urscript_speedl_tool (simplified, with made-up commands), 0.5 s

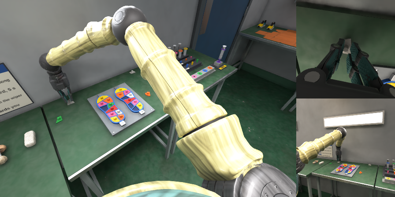R -475 580 626, 0 100 -1, 88 1 48, 17. Base. Camera 1481, 0 69 73, 100 0 0

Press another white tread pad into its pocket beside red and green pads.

speedl(in_tool([0.001, 0.000, 0.031, 0.00, 0.00, 0.00]), a=5)
rq_move(255)
set_base([0.000, 0.000, 0.000])
